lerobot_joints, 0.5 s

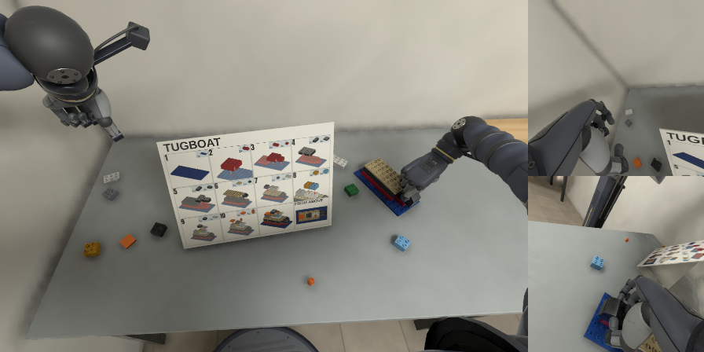R joints 55 54 -68 41 110 -95 -132, 460 -490 46, -2 0 -100, -39 92 0, 16, tips 17 26 106, 17 68 109, 6 45 63, -10 43 56, -22 42 51. L joints 119 47 -110 118 72 -93 107, 516 234 343, 0 0 -100, -77 -63 0, 22, tips 16 -21 107, 17 -73 107, 6 -44 74, -10 -40 66, -21 -39 60. Torso joints 722. Base. Camera 123 -10 665, 60 -8 -79, -13 -99 0
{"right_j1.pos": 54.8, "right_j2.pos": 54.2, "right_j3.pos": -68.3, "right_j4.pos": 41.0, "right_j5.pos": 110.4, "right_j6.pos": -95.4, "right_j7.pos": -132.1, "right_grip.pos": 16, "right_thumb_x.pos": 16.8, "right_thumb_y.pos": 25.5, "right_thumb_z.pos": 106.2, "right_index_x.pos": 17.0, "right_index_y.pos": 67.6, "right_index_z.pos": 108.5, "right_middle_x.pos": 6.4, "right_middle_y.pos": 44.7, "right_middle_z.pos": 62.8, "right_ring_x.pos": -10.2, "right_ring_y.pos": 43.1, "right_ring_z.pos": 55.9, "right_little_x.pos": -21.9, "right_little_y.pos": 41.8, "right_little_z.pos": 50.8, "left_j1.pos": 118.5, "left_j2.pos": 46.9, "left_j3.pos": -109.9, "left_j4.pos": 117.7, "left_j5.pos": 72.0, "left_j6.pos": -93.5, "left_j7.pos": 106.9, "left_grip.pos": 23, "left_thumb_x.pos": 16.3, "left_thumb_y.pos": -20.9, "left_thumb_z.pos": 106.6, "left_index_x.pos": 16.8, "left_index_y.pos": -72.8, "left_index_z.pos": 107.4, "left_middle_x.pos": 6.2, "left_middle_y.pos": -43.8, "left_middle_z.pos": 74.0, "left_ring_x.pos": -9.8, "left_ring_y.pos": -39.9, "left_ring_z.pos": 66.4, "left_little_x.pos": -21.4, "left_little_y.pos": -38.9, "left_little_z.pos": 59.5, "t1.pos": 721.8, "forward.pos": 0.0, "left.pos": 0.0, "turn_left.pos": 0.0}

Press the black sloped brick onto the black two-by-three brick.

{"right_j1.pos": 54.2, "right_j2.pos": 54.7, "right_j3.pos": -68.0, "right_j4.pos": 42.9, "right_j5.pos": 110.6, "right_j6.pos": -94.7, "right_j7.pos": -131.0, "right_grip.pos": 1, "right_thumb_x.pos": 17.7, "right_thumb_y.pos": 39.9, "right_thumb_z.pos": 100.7, "right_index_x.pos": 20.0, "right_index_y.pos": 52.0, "right_index_z.pos": 101.0, "right_middle_x.pos": 6.4, "right_middle_y.pos": 44.5, "right_middle_z.pos": 63.2, "right_ring_x.pos": -10.8, "right_ring_y.pos": 42.8, "right_ring_z.pos": 55.2, "right_little_x.pos": -21.3, "right_little_y.pos": 41.5, "right_little_z.pos": 51.2, "left_j1.pos": 118.5, "left_j2.pos": 46.9, "left_j3.pos": -109.9, "left_j4.pos": 117.7, "left_j5.pos": 72.0, "left_j6.pos": -93.5, "left_j7.pos": 106.9, "left_grip.pos": 24, "left_thumb_x.pos": 16.3, "left_thumb_y.pos": -20.8, "left_thumb_z.pos": 106.6, "left_index_x.pos": 16.8, "left_index_y.pos": -72.9, "left_index_z.pos": 107.4, "left_middle_x.pos": 6.2, "left_middle_y.pos": -43.8, "left_middle_z.pos": 74.1, "left_ring_x.pos": -9.9, "left_ring_y.pos": -40.7, "left_ring_z.pos": 66.4, "left_little_x.pos": -21.3, "left_little_y.pos": -38.9, "left_little_z.pos": 59.6, "t1.pos": 721.7, "forward.pos": 0.0, "left.pos": 0.0, "turn_left.pos": 0.0}
